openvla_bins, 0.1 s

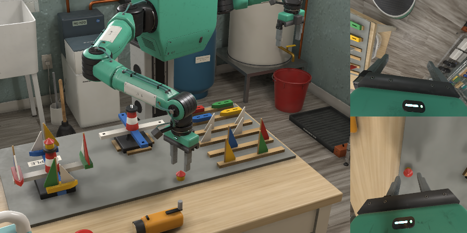R 17 150 1640, -1 87 49, -71 -35 61, 47. L 464 -314 2111, -1 87 49, 78 -30 54, 110. Base. Camera 1833, 1 -88 -48

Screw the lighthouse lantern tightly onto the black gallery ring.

128 136 132 128 128 128 108 128 128 128 128 128 128 255 128 128 128
